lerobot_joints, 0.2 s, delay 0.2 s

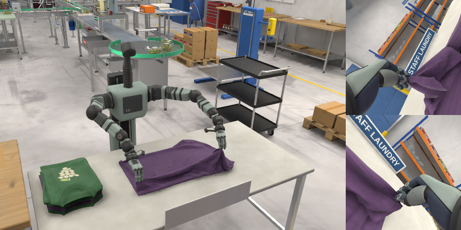R joints 106 27 48 76 23 27 -40, 723 -207 877, 40 -3 -92, 91 -4 40, 0, tips 14 33 105, 18 43 106, 3 38 105, -10 38 102. L joints 97 47 65 58 2 -18 -88, 737 319 937, 52 -16 -84, -71 45 -53, 0, tips 11 -44 103, 19 -48 107, 4 -31 101, -11 -38 102. Torso joints 656. Base. Camera 1994 -744 1925, -78 45 -43, 49 87 2
{"right_j1.pos": 106.5, "right_j2.pos": 27.2, "right_j3.pos": 48.0, "right_j4.pos": 75.7, "right_j5.pos": 22.9, "right_j6.pos": 27.1, "right_j7.pos": -40.1, "right_grip.pos": 0, "right_thumb_x.pos": 14.3, "right_thumb_y.pos": 33.3, "right_thumb_z.pos": 104.8, "right_index_x.pos": 18.4, "right_index_y.pos": 43.3, "right_index_z.pos": 105.8, "right_middle_x.pos": 3.5, "right_middle_y.pos": 38.2, "right_middle_z.pos": 105.5, "right_ring_x.pos": -10.5, "right_ring_y.pos": 38.1, "right_ring_z.pos": 102.0, "left_j1.pos": 97.0, "left_j2.pos": 47.1, "left_j3.pos": 65.0, "left_j4.pos": 57.5, "left_j5.pos": 2.4, "left_j6.pos": -17.9, "left_j7.pos": -88.1, "left_grip.pos": 0, "left_thumb_x.pos": 11.5, "left_thumb_y.pos": -43.9, "left_thumb_z.pos": 103.1, "left_index_x.pos": 18.7, "left_index_y.pos": -47.5, "left_index_z.pos": 106.9, "left_middle_x.pos": 4.3, "left_middle_y.pos": -31.2, "left_middle_z.pos": 101.0, "left_ring_x.pos": -10.7, "left_ring_y.pos": -37.8, "left_ring_z.pos": 102.3, "t1.pos": 656.3, "forward.pos": 0.0, "left.pos": 0.0, "turn_left.pos": 0.0}

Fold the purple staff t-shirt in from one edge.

{"right_j1.pos": 101.1, "right_j2.pos": 25.2, "right_j3.pos": 43.2, "right_j4.pos": 67.1, "right_j5.pos": 4.7, "right_j6.pos": 29.3, "right_j7.pos": -46.8, "right_grip.pos": 0, "right_thumb_x.pos": 17.1, "right_thumb_y.pos": 64.3, "right_thumb_z.pos": 88.1, "right_index_x.pos": 15.5, "right_index_y.pos": 24.2, "right_index_z.pos": 96.3, "right_middle_x.pos": 4.7, "right_middle_y.pos": 28.6, "right_middle_z.pos": 99.7, "right_ring_x.pos": -10.4, "right_ring_y.pos": 38.5, "right_ring_z.pos": 101.9, "left_j1.pos": 90.2, "left_j2.pos": 38.0, "left_j3.pos": 69.4, "left_j4.pos": 45.1, "left_j5.pos": -4.2, "left_j6.pos": -9.4, "left_j7.pos": -82.7, "left_grip.pos": 0, "left_thumb_x.pos": 17.5, "left_thumb_y.pos": -71.4, "left_thumb_z.pos": 87.3, "left_index_x.pos": 15.9, "left_index_y.pos": -24.0, "left_index_z.pos": 95.9, "left_middle_x.pos": 4.9, "left_middle_y.pos": -29.3, "left_middle_z.pos": 100.4, "left_ring_x.pos": -10.7, "left_ring_y.pos": -38.4, "left_ring_z.pos": 102.3, "t1.pos": 656.2, "forward.pos": 0.1, "left.pos": 0.0, "turn_left.pos": 0.0}
